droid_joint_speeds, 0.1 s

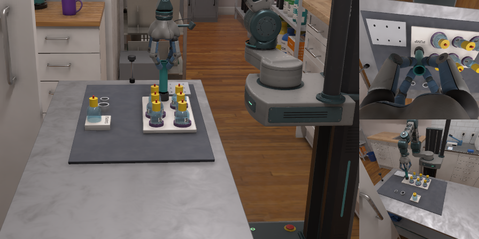R joints 76 -79 11 113 -1 56 -46, 443 -141 160, 0 1 -100, 65 76 1, 23, tips 0 -20 157, 21 0 157, 0 22 157, -22 0 156. Torso joints 589. Camera 539 1809 743, -7 -92 -38, -100 7 2

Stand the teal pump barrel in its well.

[0.00, 0.00, 0.11, 0.09, 0.00, -0.20, 0.00, 0.95, 0.000, 0.000, 0.000, 0.000, 0.000, 0.000, 0.000, 0.000, 0.000, 0.000, 0.000, 0.000, 0.000]
